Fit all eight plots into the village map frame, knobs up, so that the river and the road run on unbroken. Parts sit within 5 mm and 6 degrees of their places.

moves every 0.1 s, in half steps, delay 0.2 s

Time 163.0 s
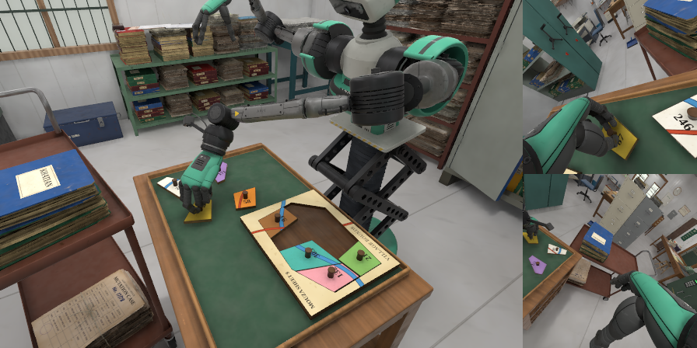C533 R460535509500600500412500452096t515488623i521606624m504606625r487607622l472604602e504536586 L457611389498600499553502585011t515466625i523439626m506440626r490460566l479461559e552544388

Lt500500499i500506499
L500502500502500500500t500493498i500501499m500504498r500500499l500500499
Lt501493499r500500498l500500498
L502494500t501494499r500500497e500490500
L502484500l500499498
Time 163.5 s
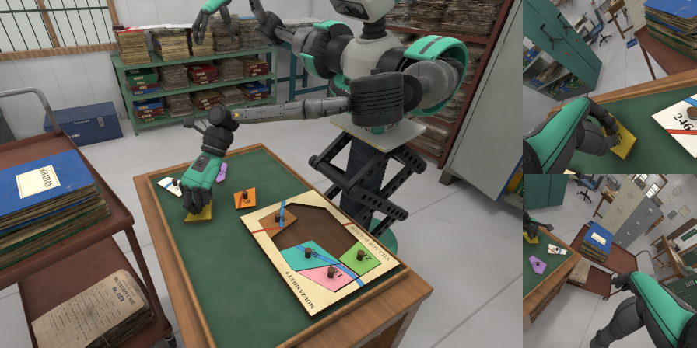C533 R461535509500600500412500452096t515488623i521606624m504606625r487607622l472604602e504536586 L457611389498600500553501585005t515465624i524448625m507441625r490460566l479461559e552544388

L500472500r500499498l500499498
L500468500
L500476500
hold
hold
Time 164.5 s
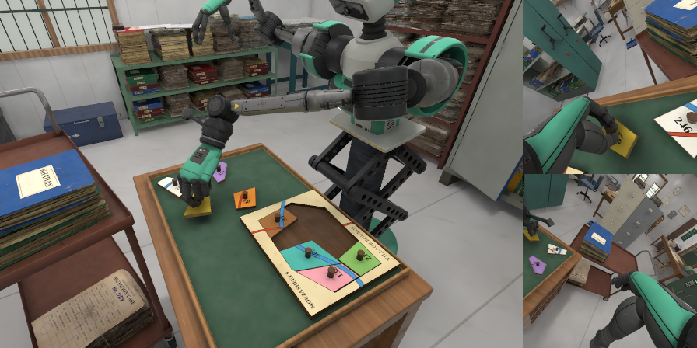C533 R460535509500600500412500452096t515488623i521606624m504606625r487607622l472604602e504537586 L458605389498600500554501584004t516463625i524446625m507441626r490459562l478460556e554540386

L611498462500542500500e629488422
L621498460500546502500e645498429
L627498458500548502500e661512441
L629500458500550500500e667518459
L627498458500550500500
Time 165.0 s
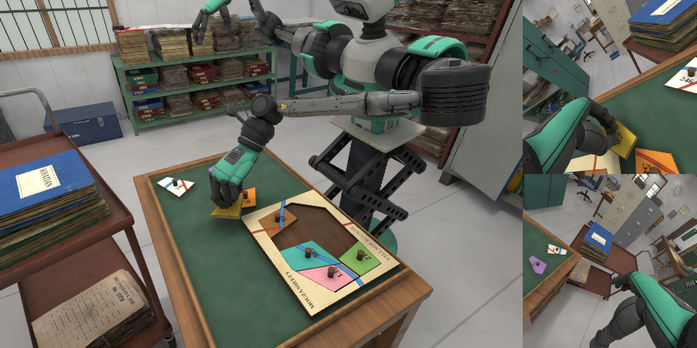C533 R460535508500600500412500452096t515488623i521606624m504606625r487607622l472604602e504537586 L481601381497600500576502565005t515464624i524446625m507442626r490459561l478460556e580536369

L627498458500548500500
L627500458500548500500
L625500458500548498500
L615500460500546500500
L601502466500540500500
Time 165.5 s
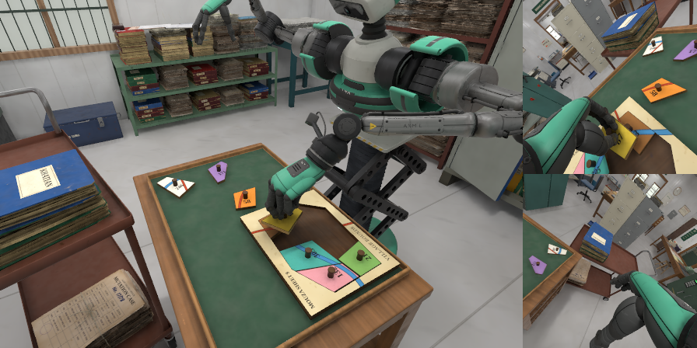C533 R461535509500600500412500452096t515488623i521606624m504606625r487607622l472604602e504537586 L513601371497600500596503528005t515464624i524446625m507442626r490459561l478460556e622545365

L575510473500530500500
L554520481500522498500
L532524487500514498500
L518522494
L508516496
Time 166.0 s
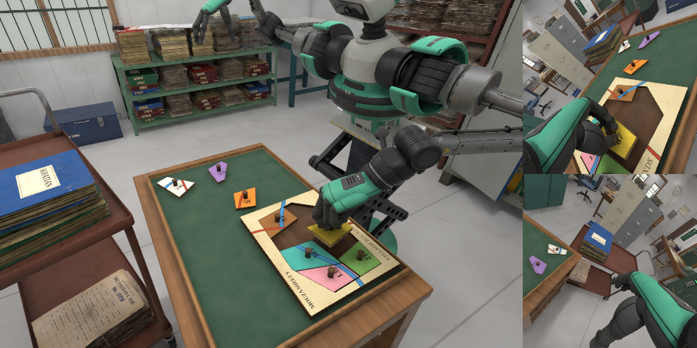C533 R461535509500600500412500452096t515488623i521606624m504606625r487607622l472604602e504537586 L535603363496600501600504497005t515464624i524446625m507442626r490459561l478460556e644553373

hold
hold
L500500500500502500500
hold
hold
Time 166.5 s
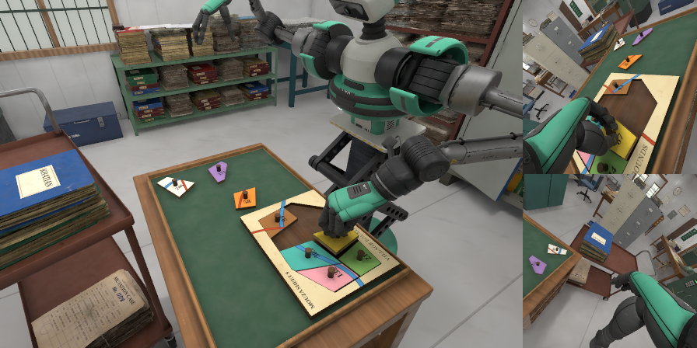C533 R461535509500600500412500452096t515488623i521606624m504606625r487607622l472604602e504537586 L538606362497600501600503494005t515464624i524446625m507442626r490459561l478460556e645554374

hold
L498500502500494498500
L498504502498490498500
L498506502
L500506502
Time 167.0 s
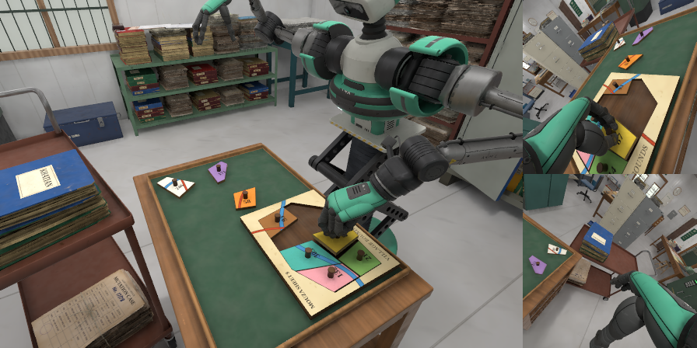C533 R461535509500600500412500452096t515488623i521606624m504606625r487607622l472604602e504537586 L538607362498600501600502496005t515464624i524446625m507442626r490459561l478460556e645554374

L500506502
L500510500
L502510496
L506510494500498500500
L506506496
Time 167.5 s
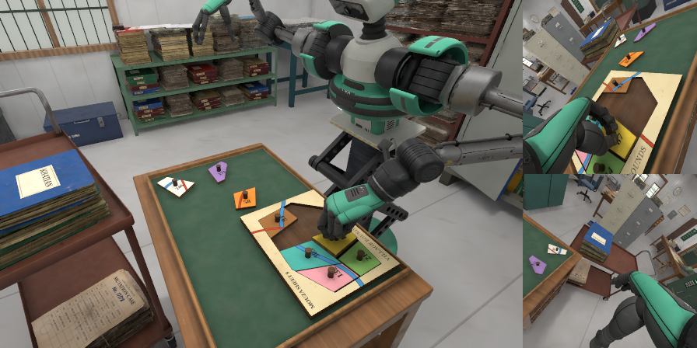C533 R461535509500600500412500452096t515488623i521606624m504606625r487607622l472604602e504537586 L537609363498600500600502498005t515464624i524446625m507442626r490459561l478460556e645554374

L502504498t500495499m499505498
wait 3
L500502500t500497499m500502499
Lt500501500m501500500
Li500499500m500499500
L500500500t500502500i500498500m500498500
L500488500t500503500i500497500m500497500
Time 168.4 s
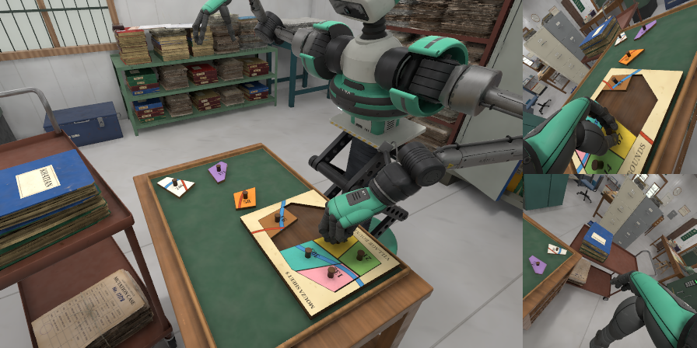C533 R461535509500600500412500452096t515488623i521606624m504606625r487607622l472604602e504537586 L538610362498600500600502499006t515465624i524446625m507441626r490459561l478460556e645554374

L498472500t500504500i500496500m500497500
L486458506t500507500i500491501m500494500r500500502l500500501
L468456519t500505500i500492501l500500502
L441470533500502498500i500494501
L415488546500504498500i500497500m500499499r500500502l500500502
L395498556500506500500
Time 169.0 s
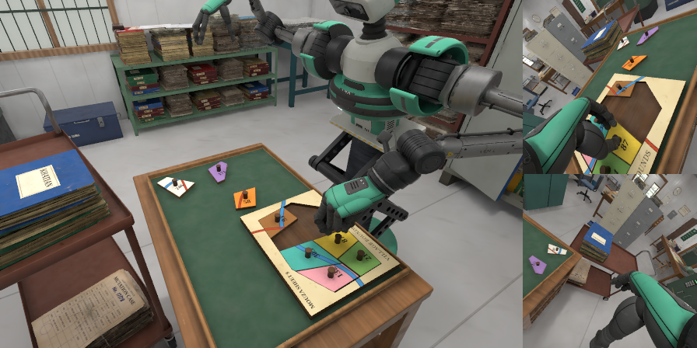C533 R461535509500600500412500452096t515488623i521606624m504606625r487607622l472604602e504537586 L535603363498600500600502499020t515471624i524437625m506435626r490459563l478460557e643553373

L383500562500506500500r500500502e381456462
L379500564500506500500l501501501e367452475
L379498564r500501501e368458487
L379500566500504502500e364468501
L379500564500504502500e366474513
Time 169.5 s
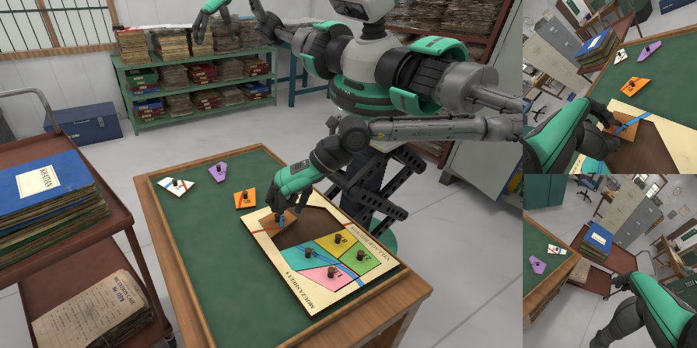C533 R461535508500600500412500452096t515488623i521606624m504606625r487607622l472604602e504537586 L509601377499600500600501494023t515472624i524434625m506434625r490459565l478460559e617543364

L377498564500506502500e368482525
L379500564500506500500e369490537
L379500564e375500546
L379500564500504502500e381506556
L377500564500506502500e385514568
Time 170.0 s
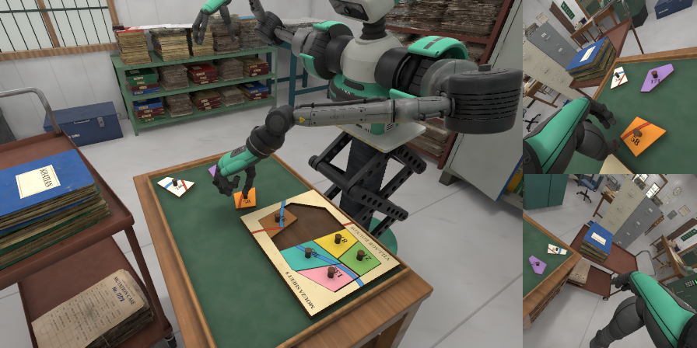C533 R461535509500600500412500452096t515488623i521606624m504606625r487607622l472604602e504537586 L479602393500600500599500490023t515472624i524434625m506434625r490460566l479461560e583537368

L379500562500506502500e388520580
L389500556500504502500
L405500548500504502500
L429506535
L450514523
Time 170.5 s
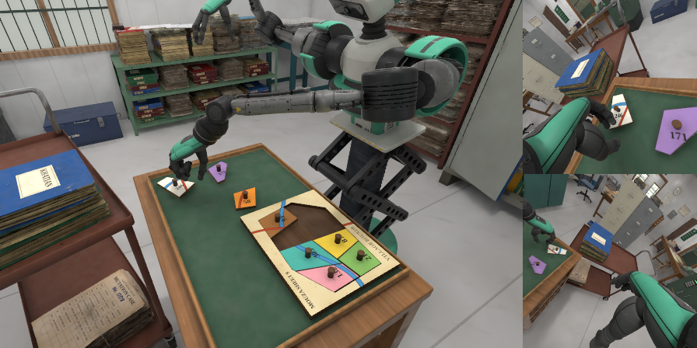C533 R460535509500600500412500452096t515488623i521606624m504606625r487607622l472604602e504537586 L449602409500600501599500485023t515472624i524434625m506434625r490460566l479461560e554541386

L470518513
L484516506
L492512502
hold
hold
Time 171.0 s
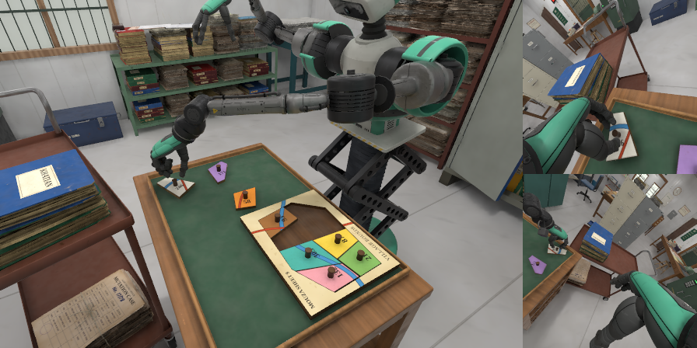C533 R461535509500600500412500452096t515488623i521606624m504606625r487607622l472604602e504537586 L437605416500600501599500484023t515472624i524434625m506434625r490460566l479461560e543547400

hold
hold
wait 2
L500514498500502500500t500495500i500505500m500504500
L500526498
L500530498t500495500i500505500m500504500
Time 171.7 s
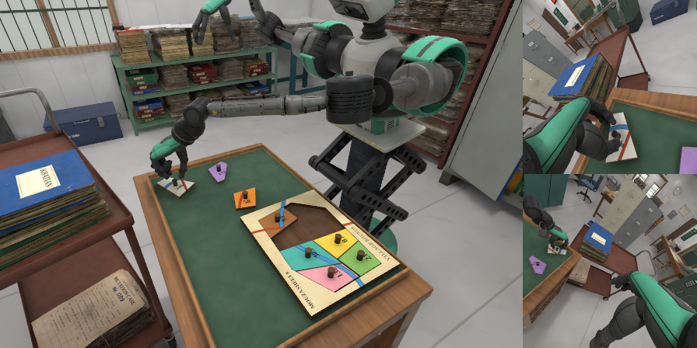C533 R461535509500600500412500452096t515488623i521606624m504606625r487607622l472604602e504537586 L436606416499600500599501484023t515472624i524434625m506434625r490460566l479461560e543548400

L498522498t500495500i500505500m500505500
L500514500t500495500i500505500
Lt500495500i500505500m500505500
Lt500494500i500506500m500505500
Lt500499500i500506500m499500500
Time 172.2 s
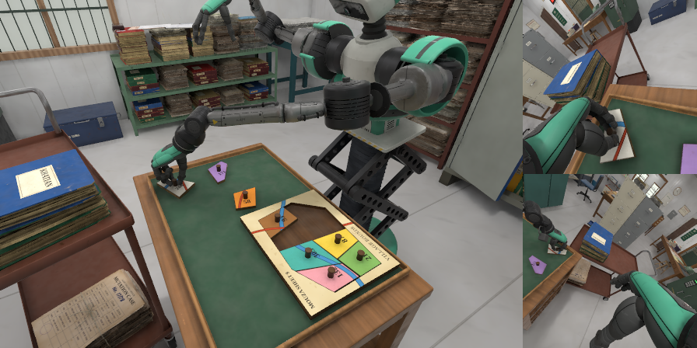C533 R461535509500600500412500452096t515488623i521606624m504606625r487607622l472604602e504537586 L436611415499600500599501483008t515465625i524443626m506441625r490460566l479461560e542551401

Lt500496499i500501500m500502499
L500502500t500495498i499500499r500499498l500500498
L500494500t501493498i499500499m500505499
L500486500i500501499r500500497l500500498
L500474500r500500498l500499498
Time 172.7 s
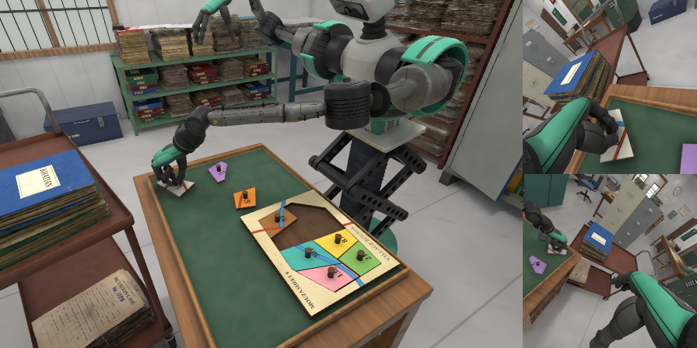C533 R461535509500600500412500452096t515488623i521606624m504606625r487607622l472604602e504537586 L436611415500600500599500483005t515464625i523447625m507441626r490460565l479461559e543551401

L502468500
L502474500
Le498490500
Lt499494499m500504498r500500499
hold
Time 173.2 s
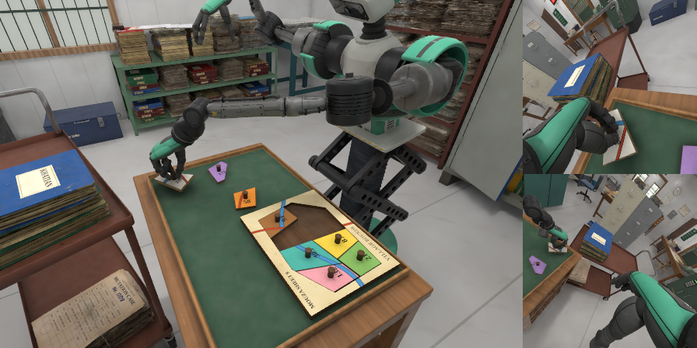C533 R461535509500600500412500452096t515488623i521606624m504606625r487607622l472604602e504537586 L436606415499600500599501483004t516463625i524447625m506442626r490459562l479460556e543549400

hold
L512480492500496500500
L528464481500490500500
L553466465498482500500e549448437
L577488455500474500500e565448425
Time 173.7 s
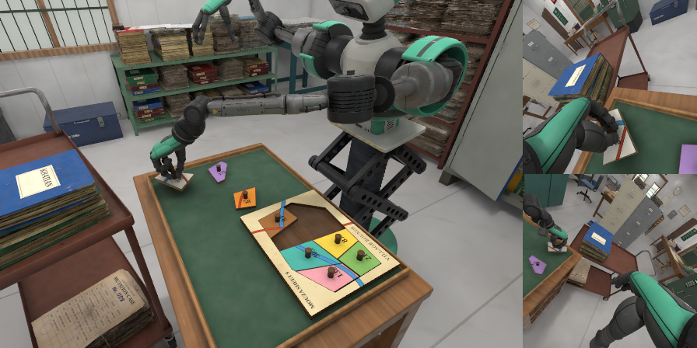C533 R460535509500600500412500452096t515488623i521606624m504606625r487607622l472604602e504537586 L437603414500600500599500485004t516463625i524447625m506442626r490459562l479460556e543547399

L597498444500468500500t498495498e579446422
L607500438500466498500e589450428
L609498436498464498500
L609500434498462498500
L609498434498464500500
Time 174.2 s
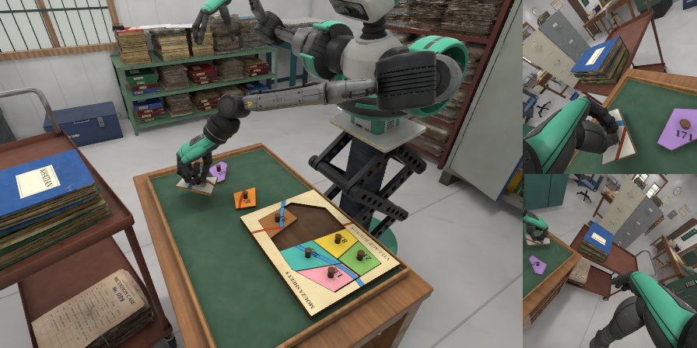C533 R461535509500600500412500452096t515488623i521606624m504606625r487607622l472604602e504537586 L459601402499600500600501510004t515463625i524447625m506442626r490459562l479460556e561534381

L609498434498464500500
L609500434498464500500e597494464
L609498434500462498500e597502470
L609498434500462498500e601522472
L607500434498464498500e604538476
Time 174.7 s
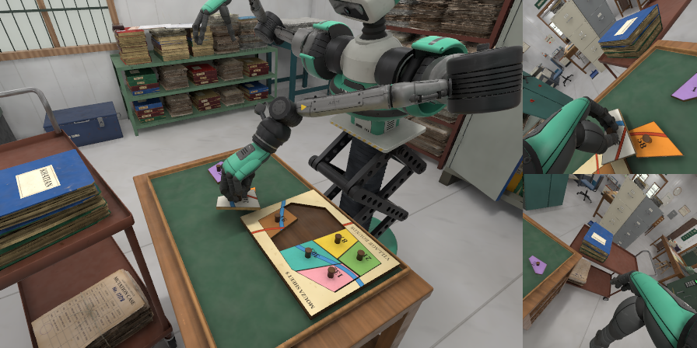C533 R461535509500600500412500452096t515488623i521606624m504606625r487607622l472604602e504537586 L486601385498600498591503540004t515463625i524447625m506442626r490459562l479460556e585530369

L599500438498468500500e598538486
L585500444498470500500e584528494
L565510459498478498500
L545518471498484498500
L528524483500490498500
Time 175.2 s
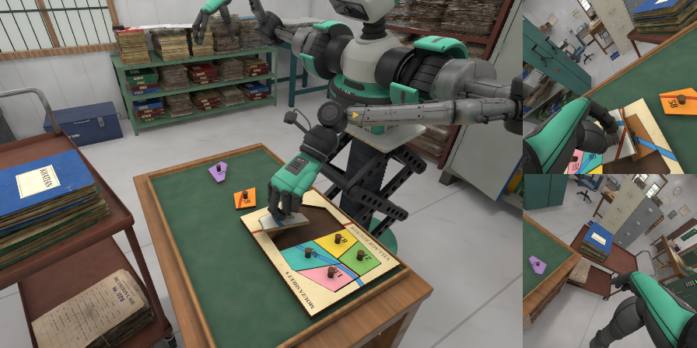C533 R461535508500600500412500452096t515488623i521606624m504606625r487607622l472604602e504537586 L511601371497600498576504565004t515463625i524447625m506442626r490459562l479460556e610537364

L514522490e510520502
L506516494500498498500
L504508496
hold
hold
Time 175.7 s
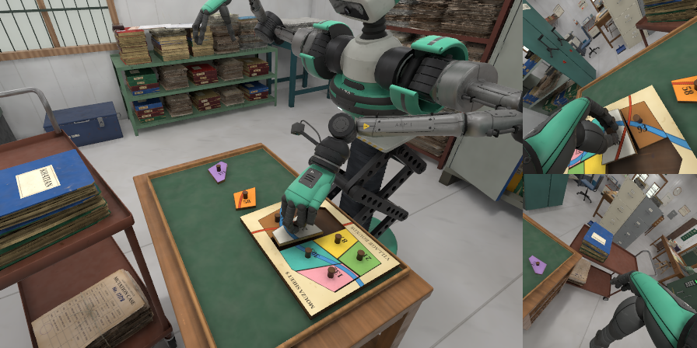C533 R461535509500600500412500452096t515488623i521606624m504606625r487607622l472604602e504537586 L516606367498600497572503569004t515463625i524447625m506442626r490459562l479460556e616542364

hold
hold
L500498500
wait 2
L500502500500496502500
L500506500502492502500
L502510500
L500512498
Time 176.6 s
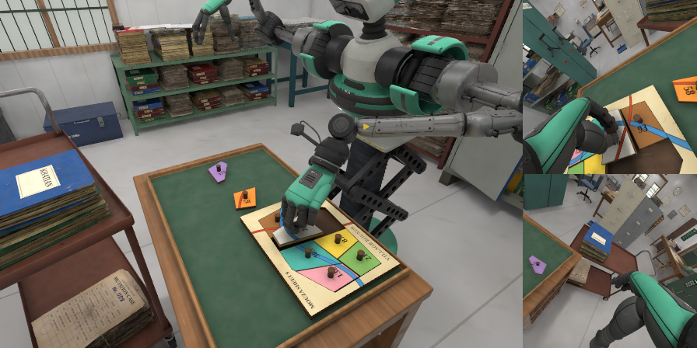C533 R461535509500600500412500452096t515488623i521606624m504606625r487607622l472604602e504537586 L516606367498600497571503571004t515463625i524447625m506442626r490459562l479460556e616542364

L498512496500498500500
L496510494
L496508494500498500500
hold
hold
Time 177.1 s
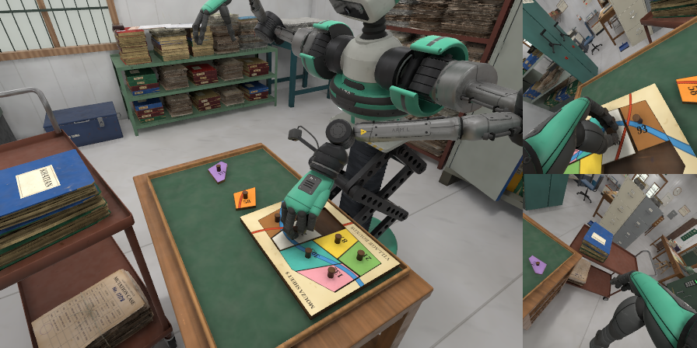C533 R461535509500600500412500452096t515488623i521606624m504606625r487607622l472604602e504537586 L515609366498600498569503573004t515463625i524447625m506442626r490459562l479460556e615542364

hold
L500500500
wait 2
L500502500t499497499m500502499
Lt500501500i500501500m500501500
Li500499500m500499500
L502500500t500502500i500498500m500498500
L502488500t500502500i500497500m500497500
L500472502500502500500t500504500i500496500m500497500
L490460512500510500500t500508499i500490500m500493499r500500502l500500501
L479460528500522500500m500495499l500500502
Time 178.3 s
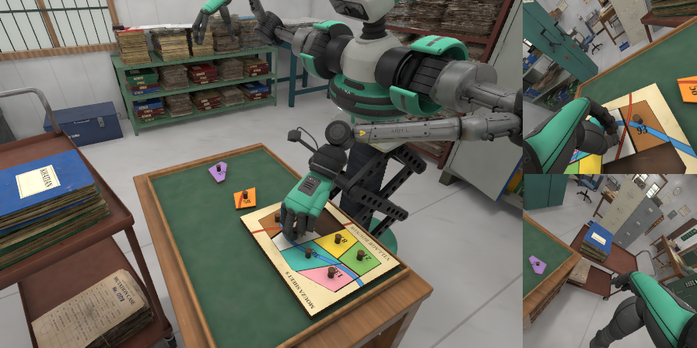C533 R461535509500600500412500452096t515488623i521606624m504606625r487607622l472604602e504537586 L515609366498600498568503573008t515465625i524445625m507440626r490459562l479460556e614543364

L457474553500542498500t500504500
L437488573500558498500t500501500i500497500r500500502e452478499
L424498589502572498500l500500501e436476501
L418498598502580500500r500500502e424476505
L422500596502578500500
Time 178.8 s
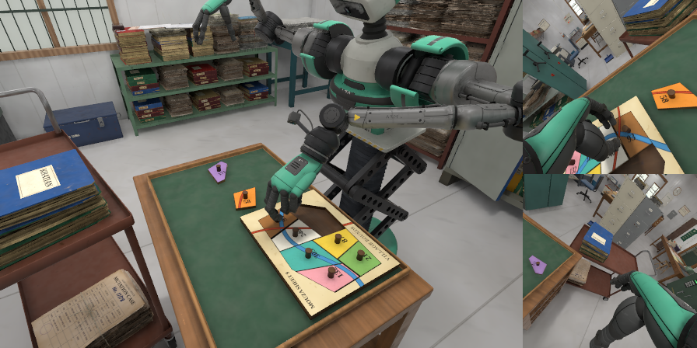C533 R461535509500600500412500452096t515488623i521606624m504606625r487607622l472604602e504536586 L507602376499600498585502552023t515473624i524435625m507434625r490459564l478460558e610539364

L432500583502568500500l500501501
L449508563502552500500l501501501
L465516543502536502500
L479518526502522502500
L488516514502512502500
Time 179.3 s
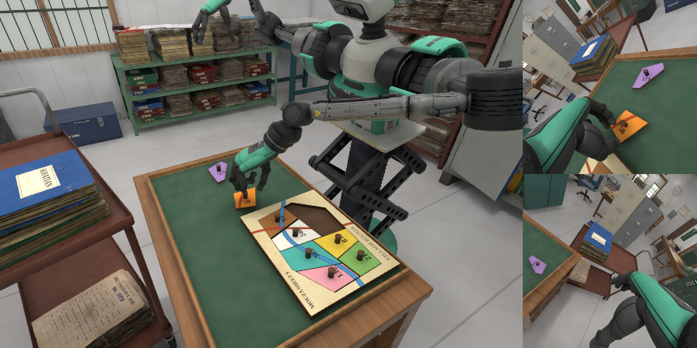C533 R460535509500600500412500452096t515488623i521606624m504606625r487607622l472604602e504537586 L490602397500600499600500494023t515472624i524434625m507434625r490459566l478461559e591536366

L496512506
hold
L500502502500500500500
hold
L500500500
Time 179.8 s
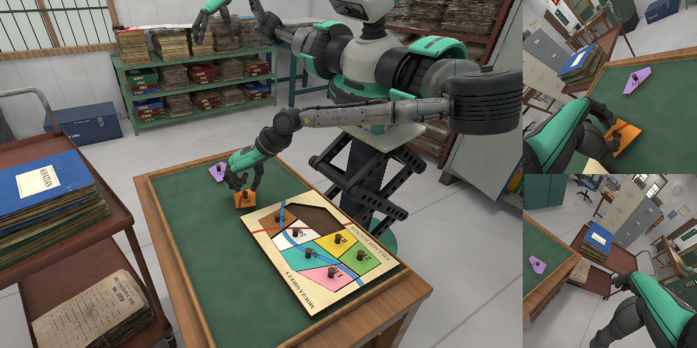C533 R461535509500600500412500452096t515488623i521606624m504606625r487607622l472604602e504537586 L486606401499600500599501484023t515472624i524434625m507434625r491459566l479461560e587538367

hold
hold
L500512500t500495500i500503500m500505500
L500526500500500498500e492500502
L500532500i500504500m500505500
L500522500t500496500i500504500m500505500
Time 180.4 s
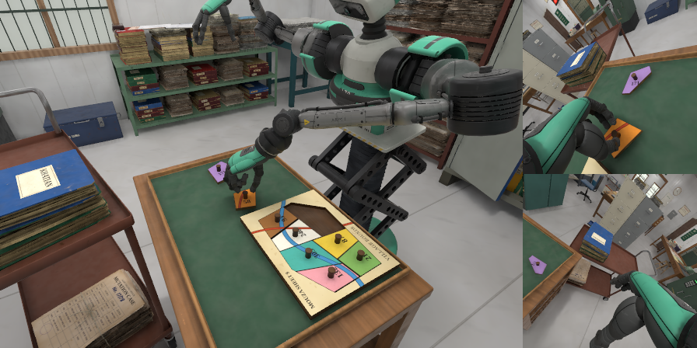C533 R461535509500600500412500452096t515488623i521606624m504606625r487607622l472604602e504537586 L486608401499600500599501484019t515470624i524436625m507436625r491459566l479461560e587538367

L500514500t500496500m500505500
Lt500496500i500504500m500505500
Lt500496500i500504500m500501500
Lt499500500
Li500504500
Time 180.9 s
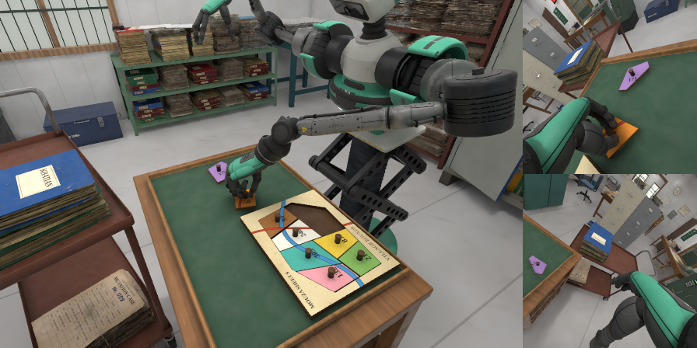C533 R461535509500600500412500452096t515488623i521606624m504606625r487607622l472604602e504537586 L486611401500600500599500483009t515465625i524441625m507442626r491459566l479461560e585539367

L502502500i500504500
L502494500t500501500i500504501
L502486500t500499500
L500474498t500495499i499500499m500503499r500500499l500500499
L500468500r500500498l500500498
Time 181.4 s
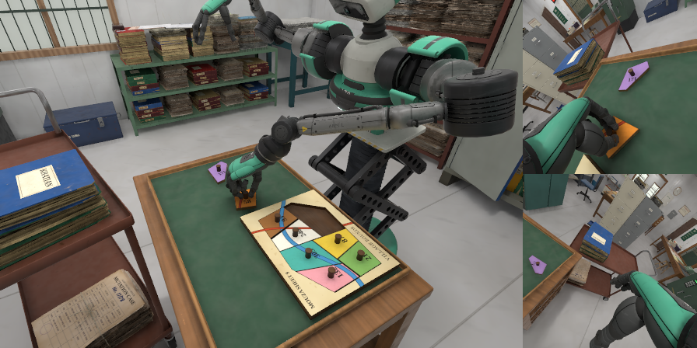C533 R460535509500600500412500452096t515488623i521606624m504606625r487607622l472604602e504537586 L486611401500600500599500483007t515466625i524447626m507441626r491459566l479461560e585538367

L500476500t500494499i499500499m500504499r500500497
Lt500495499i500501500l500500498
L500498500r499500498l500499498
L500498500
hold
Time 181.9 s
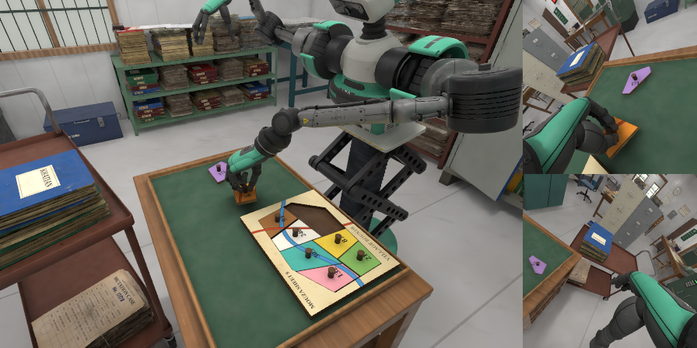C533 R461535509500600500412500452096t515488623i521606624m504606625r487607622l472604602e504537586 L486606401500600500599500483004t516464625i523447625m507442626r491460563l479461557e586537367

hold
L510480494500490500500
L524462486500476500500
L544466475500454500500
L561488467498434500500e550488491
L573500459498418500500e550494493
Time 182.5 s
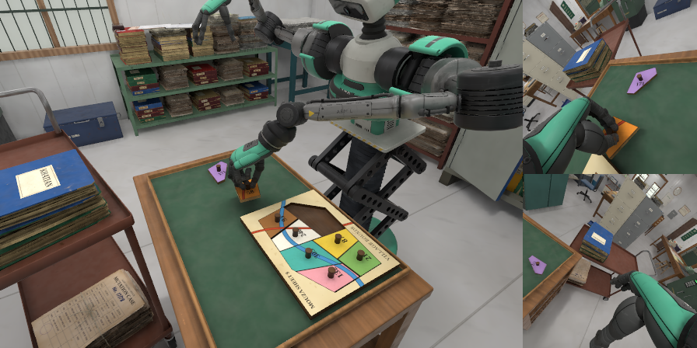C533 R460535509500600500412500452096t515488623i521606624m504606625r487607622l472604602e504537586 L489601399500600501600500494004t516464625i523448625m507442626r490460562l479460556e589536366

L581500454498410500500e546498495
L585500452498406500500
L585500452496404500500
L585498452496404500500
L585500452498406500500e512502500
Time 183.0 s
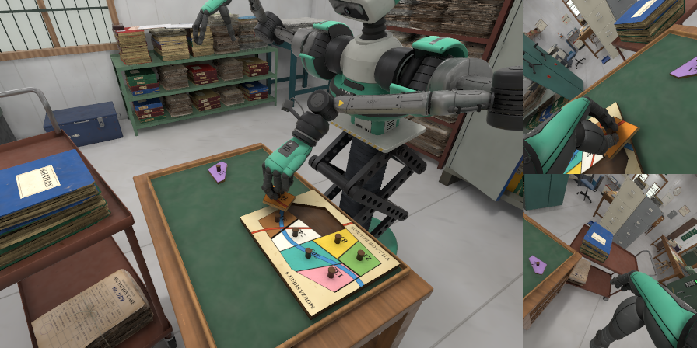C533 R461535509500600500412500452096t515488623i521606624m504606625r487607622l472604602e504537586 L508601389498600500578502563004t516464625i523448625m507442626r490460562l479460556e602535365

L579500456498414500500e508500500
L567502463498426500500e504500500
L551510473498444500500
L536520479500460498500
L522526488500476498500
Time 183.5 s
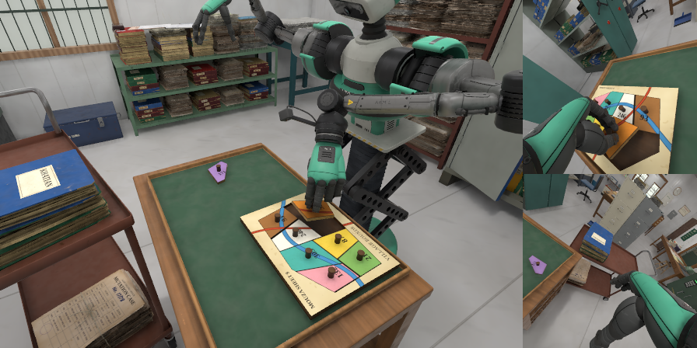C533 R461535509500600500412500452096t515488623i521606624m504606625r487607622l472604602e504537586 L527601378497600497515504599004t516464625i523448625m507442626r490460562l479460556e606536364

L512524494500486498500
L506516498
hold
hold
L500500500500498500500
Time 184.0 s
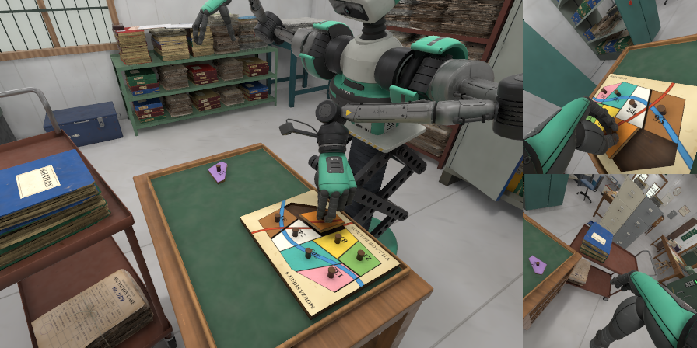C533 R461535509500600500412500452096t515488623i521606624m504606625r487607622l472604602e504537586 L532606375498600496499504600004t516464625i523448625m507442626r490460562l479460556e605538364

hold
L500500500500500500500
hold
L502498500
hold
hold
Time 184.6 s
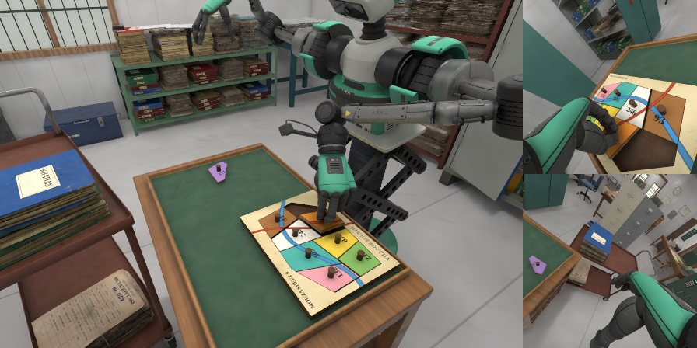C533 R461535509500600500412500452096t515488623i521606624m504606625r487607622l472604602e504537586 L532606375498600496499504600004t516464625i523448625m507442626r490460562l479460556e605538364

hold
L500502500502500500500
L502504500504500502500
L502506500
L502504500
L500506500
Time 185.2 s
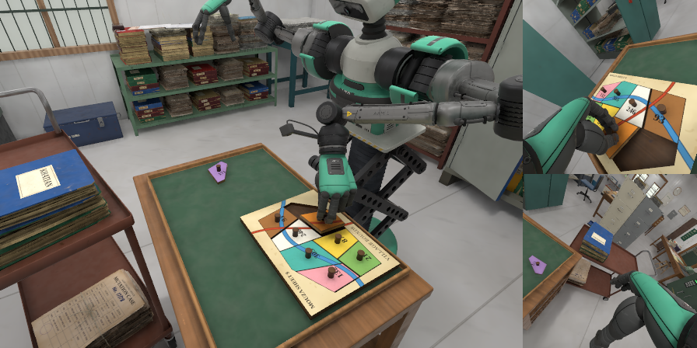C533 R461535509500600500412500452096t515488623i521606624m504606625r487607622l472604602e504537586 L532607375498600498499502600004t516464625i523448625m507442626r490460562l479460556e606539364

L500510500
L502512496
L506510492
L504506494
hold
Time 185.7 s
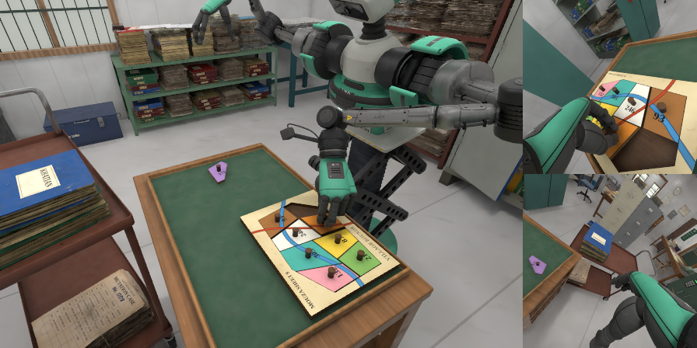C533 R460535509500600500412500452096t515488623i521606624m504606625r487607622l472604602e504537586 L532609375497600498499502600004t516464625i523448625m507442626r490460562l479460556e606540364

L500500500
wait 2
L500502500t499498499m500502499
Lt500499500m500500501
Lt500501500i500499500m500499500
L500500500t500502500i500498500m500498500
L500488500t500502500i500497500m500497500
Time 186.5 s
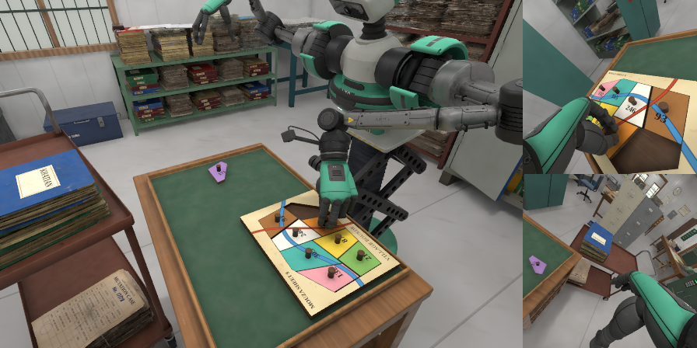C533 R461535509500600500412500452096t515488623i521606624m504606625r487607622l472604602e504537586 L532610374497600498499502600005t515465625i523448625m507442626r490460562l479460556e607540364

L498472502500502500500t500503500i500496500m500496500
L488458510500510500500t500508500i500489501m500492500r500500502l500500501e498480502
L474458524500520498500t500506499i500490500m500495499l500500502
L449472547500538498500i500492500
L425490565500554498500t500501500r500500502
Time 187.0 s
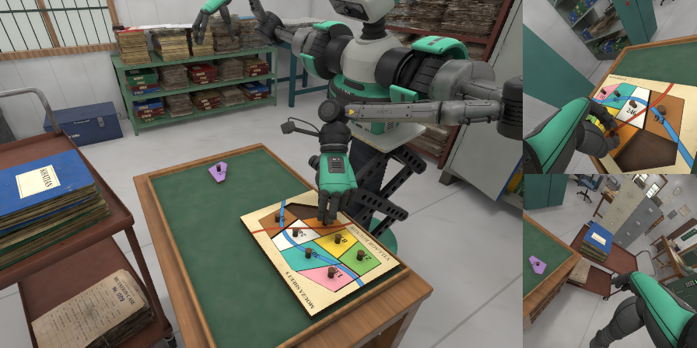C533 R461535509500600500412500452096t515488623i521606624m504606625r487607622l472604602e504537586 L531604376497600498503502600018t515471625i523440625m507435626r490460563l478460557e607539364

L408500580500568498500l500500501e430480511
L398500590500576500500r500500502e424478515
L394500594500580500500t500499500m499500500e424482519
L392498596502580500500l501501501e426488521
L392500594502580500500e428498525
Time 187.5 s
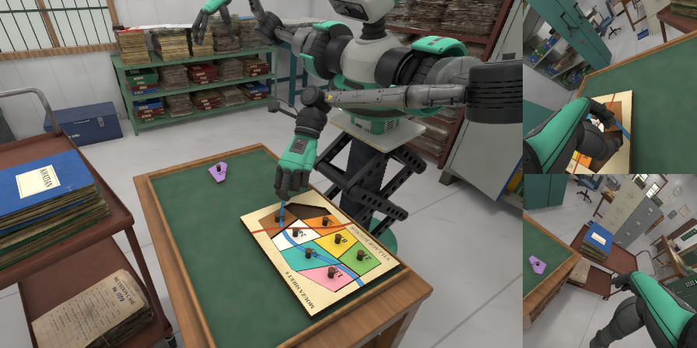C533 R460535509500600500412500452096t515488623i521606624m504606625r487607622l472604602e504537586 L510602394499600499553502585024t515473625i523434625m507434625r490460566l478460559e593533366

L392498594502580500500e431498527
L392498594502580502500e427504533
L394500594502580502500e427508537
L404502586502572502500e433512537
L413498574504564502500e439512539
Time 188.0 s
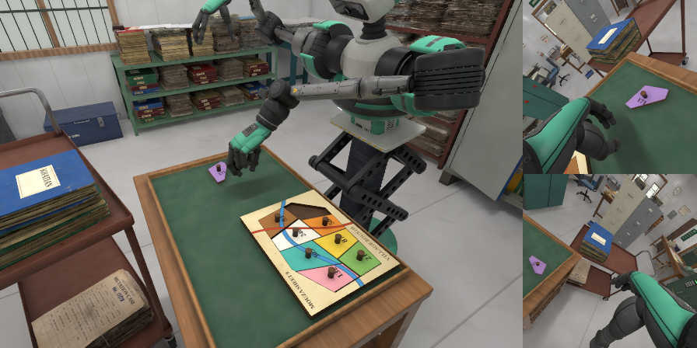C533 R461535509500600500412500452096t515488623i521606624m504606625r487607622l472604602e504536586 L483602418500600499595500531023t515472625i523434625m506434625r490460566l479461560e574531373

L437508555504548502500
L455512539502534504500
L474518522500520502500
L486518512500510502500
L492510504502504502500
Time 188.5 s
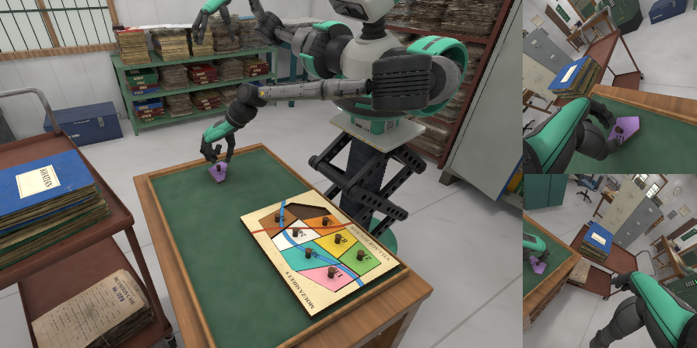C533 R460535509500600500412500452096t515488623i521606624m504606625r487607622l472604602e504537586 L466604433500600500599500487023t515472625i523434625m506434625r490460566l479461560e559535382

L498506502
hold
L500500500500500500500
hold
hold
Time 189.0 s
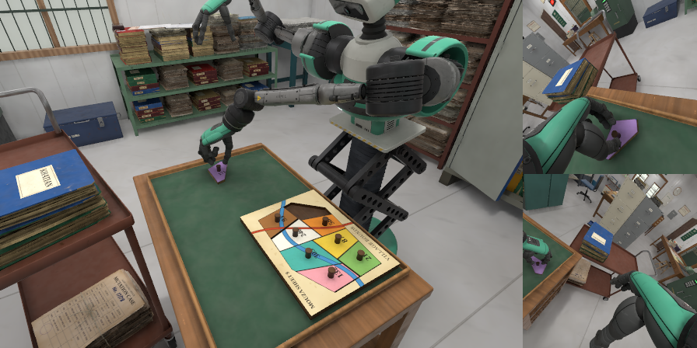C533 R461535509500600500412500452096t515488623i521606624m504606625r487607622l472604602e504537586 L464606434500600501599501484023t515472625i523434625m506434625r490460566l479461560e557537383

hold
L500512500t500494500i500504500m500505500
L500524500
L502530500i500504500m500505500
L502524500t500495500i500504500m500505500
L502514500t500495500i500504500m500505500
